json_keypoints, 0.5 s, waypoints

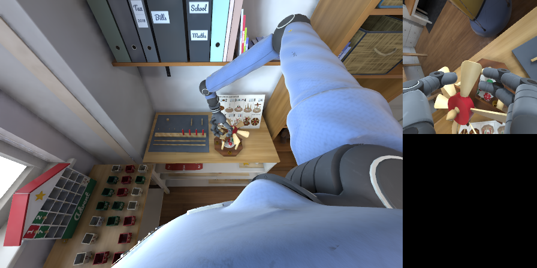R 576 -399 202, -56 -11 -82, 72 42 -55, 46, tips 0 -36 159, 15 34 162, -15 30 161. Base. Head -23 53. Camera 126 -37 972, 55 -23 -80, -39 -92 0
{"arm": {"points": [642.5, -385.5, 300.5, 551.9, -412.9, 219.8, 599.4, -385.4, 183.8], "thumb": [0.0, -36.2, 159.2], "index": [15.2, 34.3, 161.9], "middle": [-15.2, 29.7, 160.6]}, "base": [0.0, 0.0, 0.000], "head": [-0.403, 0.926]}

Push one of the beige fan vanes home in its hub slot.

{"arm": {"points": [640.0, -379.2, 300.5, 547.6, -406.6, 220.9, 598.3, -377.5, 182.7], "thumb": [0.0, -37.8, 159.2], "index": [15.2, 34.6, 160.0], "middle": [-15.2, 35.1, 160.5]}, "base": [0.0, -0.1, 0.000], "head": [-0.401, 0.925]}
